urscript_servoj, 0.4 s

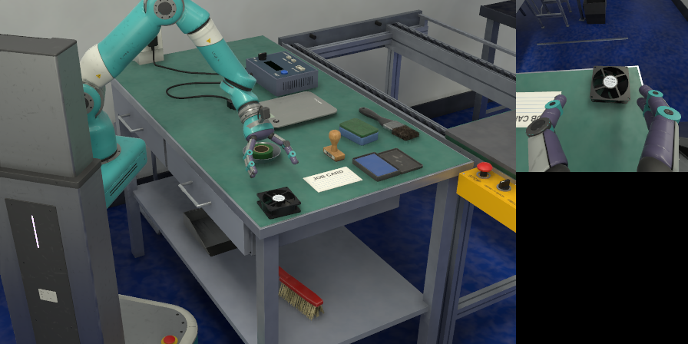R joints 66 38 111 -98 55 -145, 86 -464 80, -56 -55 -63, -70 72 -1, 96, tips 0 -56 122, 10 55 123, -10 54 123. Torso joints 487. Camera -1350 -864 918, 83 25 -50, 28 -96 -1
servoj([1.1515, 0.6688, 1.9383, -1.7097, 0.9622, -2.5261])
rq_move(25)
set_thumb([0.000, -0.056, 0.122])
set_index([0.010, 0.055, 0.123])
set_middle([-0.010, 0.054, 0.123])
set_torso([0.487])

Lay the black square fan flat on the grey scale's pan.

servoj([1.2236, 0.7347, 1.8742, -1.6994, 0.9743, -2.5295])
rq_move(23)
set_middle([-0.010, 0.055, 0.123])
